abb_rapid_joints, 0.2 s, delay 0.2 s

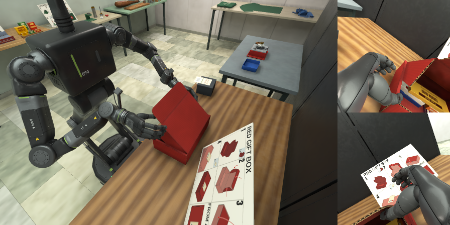R joints 25 28 -49 124 -27 -59 126, 498 -41 230, 67 68 -30, 75 -62 25, 74, tips 15 -4 124, 21 85 126, 4 85 126, -13 84 121, -27 88 109. L joints -3 57 -24 114 -18 -24 147, 475 265 100, 60 -71 -38, -76 -64 0, 60, tips 10 -9 124, 21 -84 125, 4 -84 125, -12 -85 121, -28 -87 109. Torso joints 325. Base. Camera 754 -370 712, -39 59 -71, 84 54 -1
T_ROB_R: MoveAbsJ [25.4,27.6,-48.7,123.6,-27.3,-59.0,125.6], vmax, fine, tool0;
T_ROB_R: g_MoveTo 74.4;
T_ROB_R: Set_thumb [14.6,-4.3,124.5];
T_ROB_R: Set_index [20.8,85.0,125.5];
T_ROB_R: Set_middle [4.1,85.2,125.7];
T_ROB_R: Set_ring [-12.5,84.2,121.3];
T_ROB_R: Set_little [-27.3,87.7,109.4];
T_ROB_L: MoveAbsJ [-3.0,56.5,-24.2,114.3,-17.6,-24.2,146.7], vmax, fine, tool0;
T_ROB_L: g_MoveTo 59.9;
T_ROB_L: Set_thumb [9.7,-9.2,124.0];
T_ROB_L: Set_index [20.9,-84.0,125.4];
T_ROB_L: Set_middle [3.9,-84.3,125.3];
T_ROB_L: Set_ring [-12.5,-85.0,121.5];
T_ROB_L: Set_little [-27.9,-86.8,109.1];
Set_torso [325.1];
Set_base [0.0,0.0,0.0];

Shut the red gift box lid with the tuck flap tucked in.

T_ROB_R: MoveAbsJ [24.6,29.6,-47.6,124.8,-26.3,-58.3,125.9], vmax, fine, tool0;
T_ROB_R: g_MoveTo 54.5;
T_ROB_R: Set_thumb [15.5,15.9,126.1];
T_ROB_R: Set_index [20.8,83.9,126.8];
T_ROB_R: Set_middle [4.1,87.3,125.6];
T_ROB_R: Set_ring [-12.6,87.0,121.3];
T_ROB_R: Set_little [-27.3,89.5,108.8];
T_ROB_L: MoveAbsJ [3.1,52.8,-28.6,112.9,-16.0,-27.7,143.1], vmax, fine, tool0;
T_ROB_L: g_MoveTo 60.3;
T_ROB_L: Set_thumb [13.6,-9.3,124.5];
T_ROB_L: Set_index [20.9,-84.2,125.4];
T_ROB_L: Set_middle [3.9,-84.4,125.4];
T_ROB_L: Set_ring [-12.5,-85.1,121.5];
Set_base [0.0,0.1,0.0];
